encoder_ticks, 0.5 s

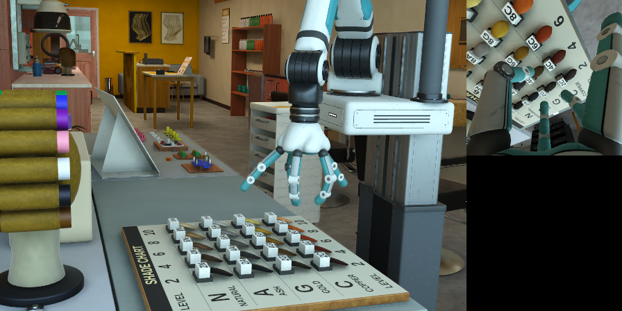R joints -56 30 117 0 33 -39, 323 389 146, 0 1 -100, -8 100 1, 64, tips 0 -40 147, 111 -36 131, 24 32 146, -24 33 146, -109 -36 132. Torso joints 835. Base. Camera 684 1479 433, -19 -96 -18, -98 19 2
1413,2384,3375,2050,2426,1603,64,0,-40,147,111,-36,131,24,32,146,-24,33,146,-109,-36,132,835,0,0,2048

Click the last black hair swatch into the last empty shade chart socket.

1412,2358,3402,2050,2430,1604,66,0,-42,146,112,-37,130,24,33,146,-24,33,146,-112,-37,129,835,0,0,2048
